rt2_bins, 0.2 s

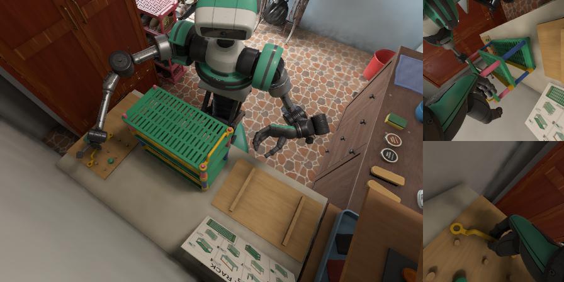R 594 -462 857, 0 1 -100, -12 -99 -1, 0, tips 15 40 124, 24 53 126, 6 53 125, -10 40 66, -21 39 59. L 418 299 1114, 91 -35 -22, 40 88 27, 34, tips 15 -22 124, 21 -71 125, 4 -71 125, -13 -72 121, -27 -74 109. Base. Camera 793 245 1820, -43 -17 -89, -39 92 1

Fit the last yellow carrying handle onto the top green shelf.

0 128 128 133 128 128 128 255 128 130 127 128 127 128 128 127 127 128 128 127 128 128 127 128 128 128 128 128 128 166 128 128 128 128 128 128 128 128 128 128 128 128 128 128 128 128 128 128
